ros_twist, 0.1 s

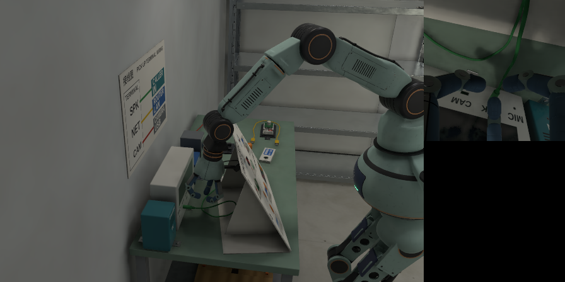R 574 236 69, 16 1 -99, 11 99 3, 24, tips 0 -20 132, 17 10 133, -17 10 133. Base. Camera 378 1297 797, 15 -89 -44, -99 -17 1

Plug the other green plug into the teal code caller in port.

twist: {linear: {x: -0.016, y: -0.023, z: -0.013}, angular: {x: 0.11, y: 0.12, z: -0.69}}
gripper: {position: 0.024}
thumb: {thumb_x: 0.000, thumb_y: 0.000, thumb_z: 0.000}
index: {index_x: 0.000, index_y: 0.000, index_z: 0.000}
middle: {middle_x: 0.000, middle_y: 0.000, middle_z: 0.000}
cmd_vel: {linear: {x: 0.000, y: 0.000}, angular: {z: 0.00}}
